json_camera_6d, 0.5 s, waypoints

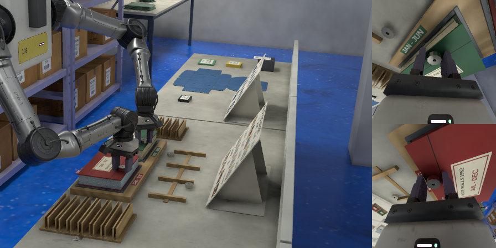R -218 146 1898, -6 94 33, -93 -18 32, 36. L -164 60 2150, -6 94 33, -91 8 -41, 36. Base. Camera 862, 6 -94 -33
{"right": {"position": [-0.218, 0.146, 1.898], "rotation": [-0.363, 0.289, -0.886, -0.930, -0.177, 0.323], "gripper": 0.036}, "left": {"position": [-0.164, 0.060, 2.150], "rotation": [0.409, 0.324, -0.853, -0.910, 0.081, -0.405], "gripper": 0.036}, "base": [0.000, 0.000, 0.000]}

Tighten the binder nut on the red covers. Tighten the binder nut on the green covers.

{"right": {"position": [-0.218, 0.146, 1.898], "rotation": [0.490, 0.316, -0.813, -0.870, 0.111, -0.481], "gripper": 0.036}, "left": {"position": [-0.165, 0.060, 2.150], "rotation": [0.963, 0.141, -0.228, -0.261, 0.302, -0.917], "gripper": 0.036}, "base": [0.000, 0.000, 0.000]}
